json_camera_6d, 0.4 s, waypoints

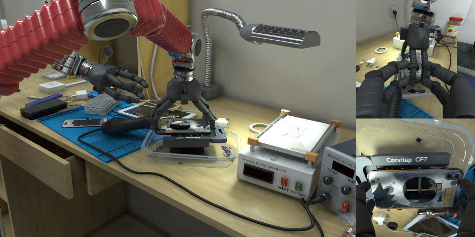R 13 18 1021, -2 86 51, -100 0 -4, 126, tips 18 -84 140, 18 85 140, -18 85 140, -18 -84 140. L -110 -74 1005, 91 40 -13, -26 31 -91, 24, tips 18 20 147, 18 -20 147, -18 -20 147, -18 20 146. Camera 472, 1 -93 -37
{"right": {"position": [0.013, 0.018, 1.021], "rotation": [0.040, 0.508, -0.860, -0.999, 0.005, -0.044], "gripper": 0.126, "thumb": [0.018, -0.084, 0.140], "index": [0.018, 0.085, 0.140], "middle": [-0.018, 0.085, 0.140], "ring": [-0.018, -0.084, 0.140]}, "left": {"position": [-0.110, -0.074, 1.005], "rotation": [0.324, -0.865, -0.384, -0.263, 0.308, -0.914], "gripper": 0.024, "thumb": [0.018, 0.020, 0.147], "index": [0.018, -0.020, 0.147], "middle": [-0.018, -0.020, 0.147], "ring": [-0.018, 0.020, 0.146]}}

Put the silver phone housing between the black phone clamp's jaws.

{"right": {"position": [0.012, 0.018, 1.020], "rotation": [0.027, 0.515, -0.856, -1.000, 0.004, -0.029], "gripper": 0.126, "thumb": [0.018, -0.074, 0.145], "index": [0.018, 0.067, 0.147], "middle": [-0.018, 0.067, 0.146], "ring": [-0.018, -0.067, 0.147]}, "left": {"position": [-0.110, -0.074, 1.005], "rotation": [0.323, -0.864, -0.385, -0.263, 0.308, -0.914], "gripper": 0.024, "thumb": [0.018, 0.020, 0.147], "index": [0.018, -0.020, 0.146], "middle": [-0.018, -0.020, 0.146], "ring": [-0.018, 0.020, 0.146]}}
